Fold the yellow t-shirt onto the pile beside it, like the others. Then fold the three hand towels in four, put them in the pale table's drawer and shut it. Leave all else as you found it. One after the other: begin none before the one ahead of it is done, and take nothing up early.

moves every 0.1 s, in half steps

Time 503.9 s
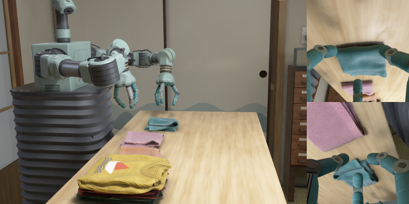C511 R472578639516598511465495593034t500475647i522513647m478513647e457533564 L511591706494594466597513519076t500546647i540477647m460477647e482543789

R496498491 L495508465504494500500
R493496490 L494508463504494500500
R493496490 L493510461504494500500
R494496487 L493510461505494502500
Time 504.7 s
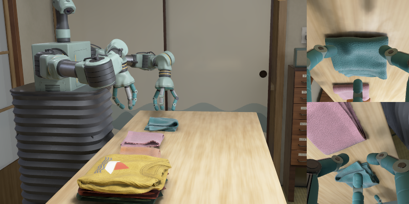C511 R471578635516598511465495594034t500475647i522513647m478513647e453533561 L510595694495596471595513527076t500546647i540477647m460477647e489546778

R492496486 L494514468504494500500
R493496485 L494514468504494500500
R493496484 L493518470504494500500
R492496482 L492522473
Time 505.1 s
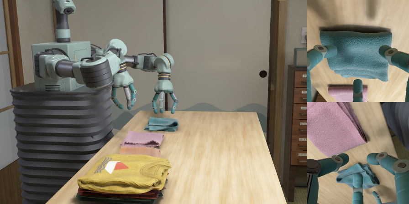C511 R470577633516598511465495593034t500475647i522513647m478513647e451533559 L509598689495596474594513531076t500546647i540477647m460477647e491547772

R490496478 L494528476503498501500
R489496476 L495530478
R488496474 L495532478
R486496473 L494526476
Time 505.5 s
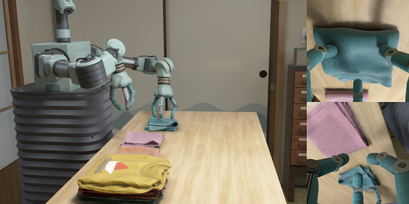C511 R469577629516598511465495594034t500475647i522513647m478513647e447533555 L508603685495597475594513531076t500546647i540477647m460477647e492550768

R486496473 L494518476
R486496473 L492508473
R486496473 L490502469
R486498473 L489500466
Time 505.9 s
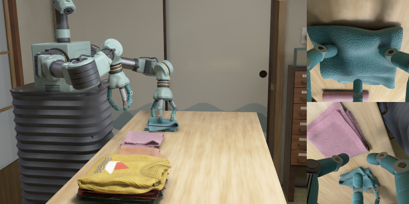C511 R466577624516598511465495593034t500475647i522513647m478513647e441533551 L507605681495597475594513531076t500546647i540477647m460477647e493552765

R486498473 L488498464
R486498473 L487498462
R486498473 L488498459
R488498474 L488500459
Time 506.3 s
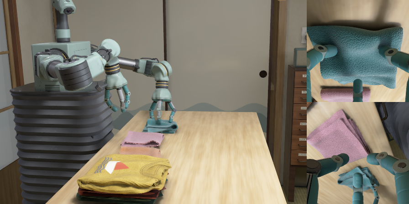C511 R464577619516598512465495593034t500475647i522513647m478513647e436533548 L506605674495597475594513531076t500546647i540477647m460477647e495553759

R489496476 L489498461
R491496475 L489498461
R489496476 L488498459
R488498474 L487498457
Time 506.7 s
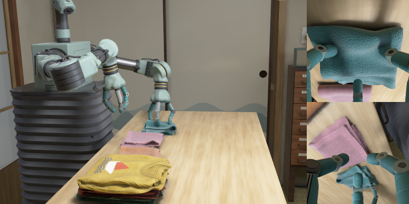C511 R463577616516598511465495593034t500475647i522513647m478513647e430532545 L504605668495597475594513531076t500546647i540477647m460477647e497553753

R488498474 L487498456
R488498474 L487498457t500499500
R491496475 L488498459
R490496478 L489498461
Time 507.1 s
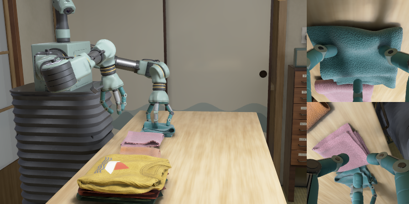C511 R461577611516598512465495593034t500475647i522513647m478513647e424532542 L502605660495597475594513531076t500546647i540477647m460477647e498554745

R491496480 L491498467i500499500
R491498484 L492498473
R493498485 L494496481
R495498489 L495490489
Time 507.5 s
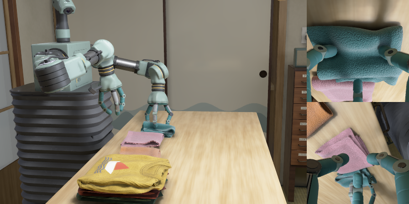C511 R460577607516598512465495593034t500475647i522513647m478513647e419532540 L501605655495597475594513531076t500546647i540477647m460477647e498554740

R496498491 L498484495
R495498494 L498476496
L497470497
R497498497 L497468499t500501500
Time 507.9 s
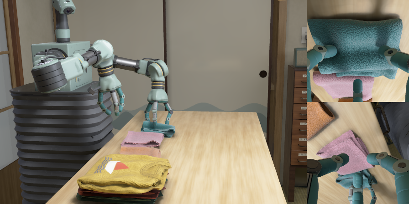C511 R460577606516598512465495593034t500475647i522513647m478513647e417532540 L501602654495597475594513531076t500546647i540476647m460477647e499552739

R497496497 L497470499
L497474499i500501500
R497496499 L497478499
R497498499 L498482501
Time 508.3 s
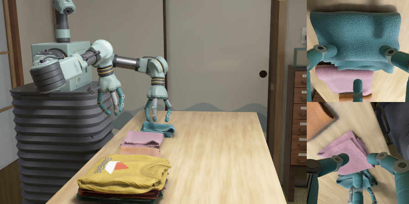C511 R460577605516598512465495593034t500475647i522513647m478513647e416532539 L501598654495597475594513531076t500546647i540477647m460477647e499550739

L498486501
hold
hold
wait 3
R500496504 L500498504
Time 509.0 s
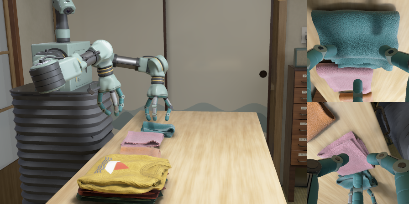C511 R460577605516598511465495593034t500475647i522513647m478513647e415532539 L501597654495597475594513531076t500546647i540477647m460477647e500549738

hold
hold
L498496505
hold
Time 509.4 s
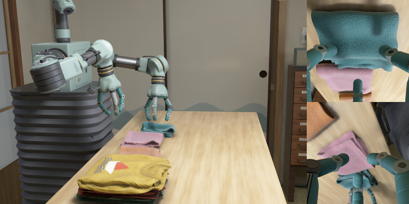C511 R460577605516598511465495593034t500475647i522513647m478513647e416532539 L501597654495597475594513531076t500546647i540477647m460477647e500549739

hold
hold
L499496503499504498500t500496500i496502500m504502500
L499496507499508498500t500495500
